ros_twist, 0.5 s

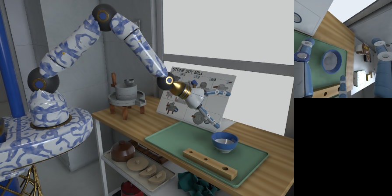R 670 -303 169, 77 -32 -56, -8 -91 41, 142, tips 0 -82 147, 71 41 146, -71 41 147. Base. Camera 20 -918 521, 45 84 -32, 87 -48 -4

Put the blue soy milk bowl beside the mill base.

twist: {linear: {x: 0.029, y: -0.104, z: -0.109}, angular: {x: -0.03, y: -0.01, z: -0.21}}
gripper: {position: 0.142}
thumb: {thumb_x: 0.000, thumb_y: 0.000, thumb_z: 0.000}
index: {index_x: 0.000, index_y: 0.000, index_z: 0.000}
middle: {middle_x: 0.000, middle_y: 0.000, middle_z: 0.000}
cmd_vel: {linear: {x: 0.000, y: 0.000}, angular: {z: 0.000}}
